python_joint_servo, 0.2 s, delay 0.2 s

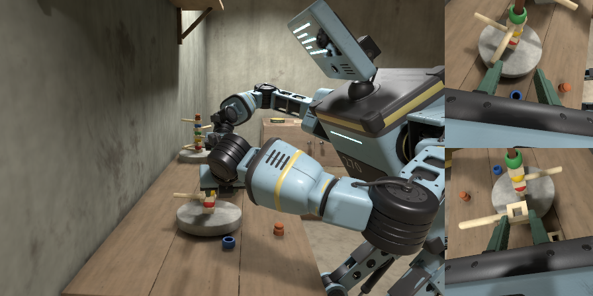R joints -34 122 62 113 129 -34 139, 529 -157 919, 24 73 -64, 95 -31 0, 32. L joints 111 41 -70 89 -62 68 -51, 566 93 922, -5 -76 -65, -100 6 1, 52. Torso joints 316. Base. Camera 705 884 1225, -17 -96 -23, -98 18 0
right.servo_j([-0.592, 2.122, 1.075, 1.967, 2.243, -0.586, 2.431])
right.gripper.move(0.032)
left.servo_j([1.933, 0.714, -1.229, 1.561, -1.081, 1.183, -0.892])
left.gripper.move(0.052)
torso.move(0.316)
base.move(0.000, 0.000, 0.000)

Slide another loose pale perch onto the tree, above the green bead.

right.servo_j([-0.459, 2.329, 1.139, 1.838, 2.334, -0.654, 2.579])
right.gripper.move(0.023)
left.servo_j([1.766, 0.827, -1.224, 1.589, -1.087, 1.143, -1.061])
